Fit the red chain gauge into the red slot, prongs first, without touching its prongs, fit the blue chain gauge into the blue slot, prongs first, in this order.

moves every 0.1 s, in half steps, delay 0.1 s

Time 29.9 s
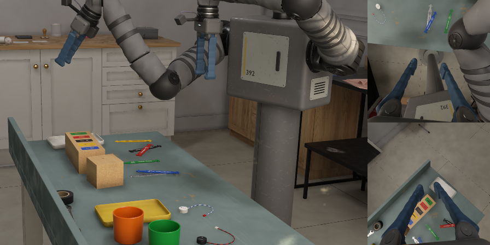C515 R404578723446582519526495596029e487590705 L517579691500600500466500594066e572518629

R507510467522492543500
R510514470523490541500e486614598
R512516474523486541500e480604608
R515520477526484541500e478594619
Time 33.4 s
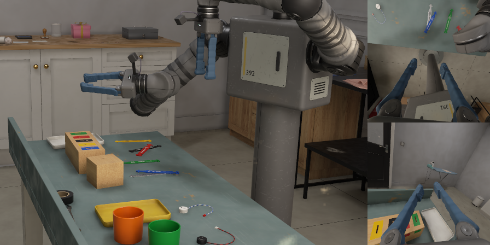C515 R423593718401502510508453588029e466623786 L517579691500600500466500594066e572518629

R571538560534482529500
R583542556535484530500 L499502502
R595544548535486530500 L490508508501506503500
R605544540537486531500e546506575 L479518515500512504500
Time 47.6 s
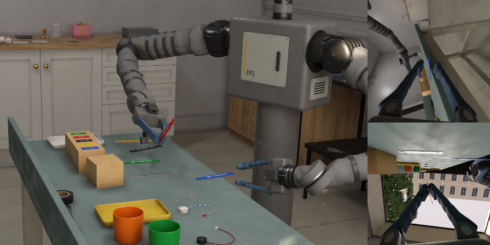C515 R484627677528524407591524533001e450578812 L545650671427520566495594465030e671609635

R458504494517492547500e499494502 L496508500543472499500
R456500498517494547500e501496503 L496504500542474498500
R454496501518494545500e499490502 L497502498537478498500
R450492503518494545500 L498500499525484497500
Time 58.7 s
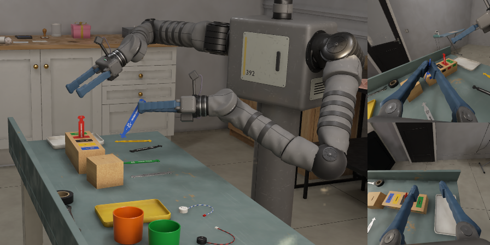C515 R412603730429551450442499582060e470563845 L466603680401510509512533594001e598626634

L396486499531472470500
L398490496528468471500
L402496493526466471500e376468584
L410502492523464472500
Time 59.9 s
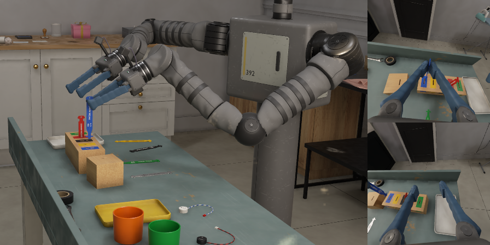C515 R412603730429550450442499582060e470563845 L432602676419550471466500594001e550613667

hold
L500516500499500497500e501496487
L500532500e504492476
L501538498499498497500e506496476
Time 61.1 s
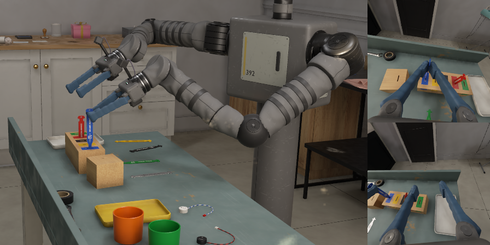C515 R412603730429550450442499581060e470563845 L432611676420552469464500593001e552614664

hold
hold
L500516500
L500532500
L500546500
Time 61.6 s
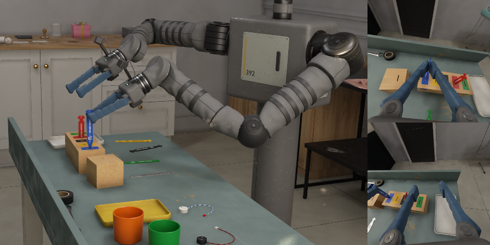C515 R412603730429550450442499581060e470563845 L432612676420552469464500593001e552614664

L500550500
L500546500
L500540500
L500532500
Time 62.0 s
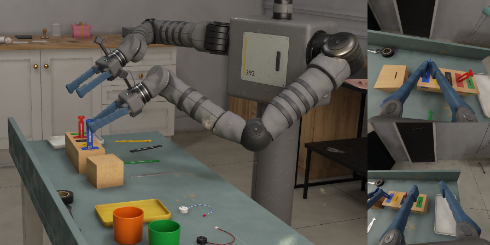C515 R412603730429550450442499581060e470563845 L432620676420551469464501593001e555617664

L502524501e506502494
L502514501
L500506500
hold
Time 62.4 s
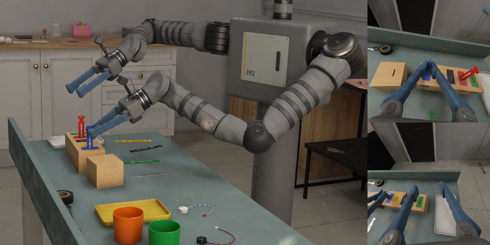C515 R412603730429550450442499581060e470563845 L432624676420551469464501593001e556618663

hold
L500506500501500498514
hold
hold
hold
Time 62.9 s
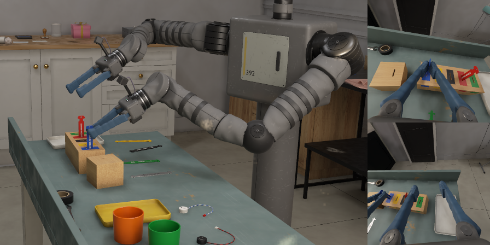C515 R412603730429550450442499581060e470563845 L432624676420552469464500593007e556618663

hold
L500498500
L504496500
L527486510
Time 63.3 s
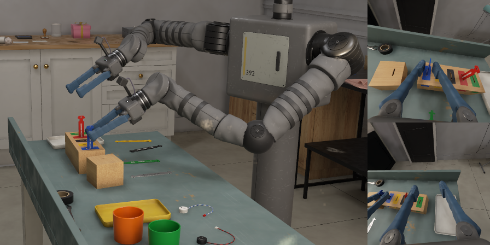C515 R412603730429550450442499581060e470563845 L432625676420552469464500593020e556618663

L554474520
L580452528
L596432529498500499540
L606422521e529536518
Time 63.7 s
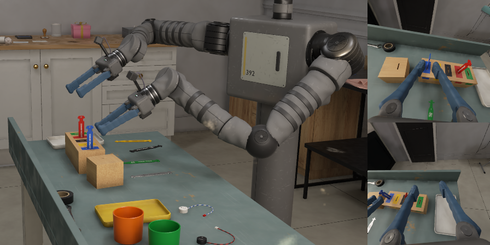C515 R412603730430550450442499581060e470563845 L441620680420552470465500594020e559622664

L608426510e527532517
L590446497
L566466486500498500500
L538484486
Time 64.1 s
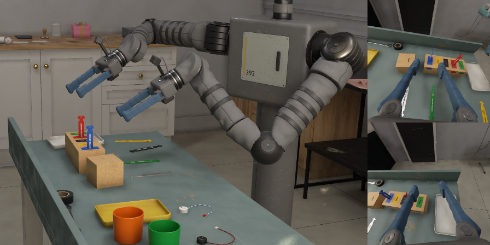C515 R412603730430550450442499581060e470563845 L457609682420552470465501594060e564627667

hold
hold
hold
hold
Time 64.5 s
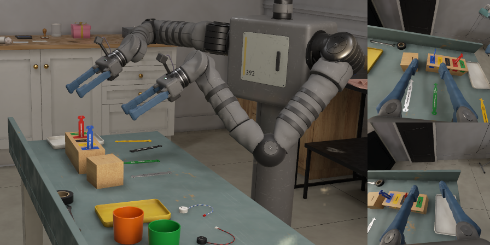C515 R412603730429550450442499581060e470563845 L461607680420552470465500594060e566629667

hold
hold
hold
hold
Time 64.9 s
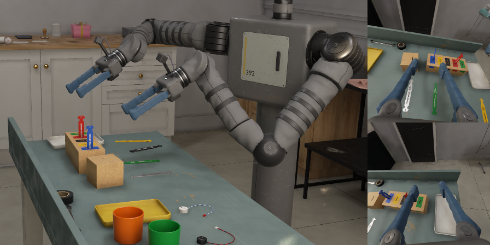C515 R412603730429550450442499581060e470563845 L461607680420552469464500593060e566629667

hold
hold
hold
hold
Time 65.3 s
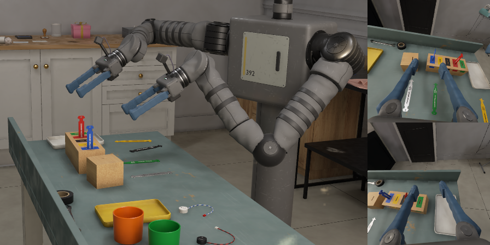C515 R412603730429550450442499581060e470563845 L461607680420552469464500593060e566629667

done
